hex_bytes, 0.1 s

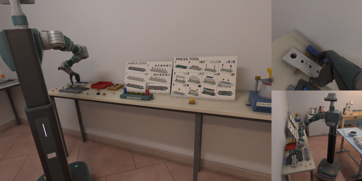R -675 417 1691, 1 100 0, 43 0 90, 58, tips 16 11 124, 24 84 125, 6 84 125, -10 40 66, -22 39 59. Base. Camera 457, -2 31 95, 100 8 0

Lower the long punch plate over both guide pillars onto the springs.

80180182780080080078C7F48168008007EF8008007EE800800800800800800800800800800
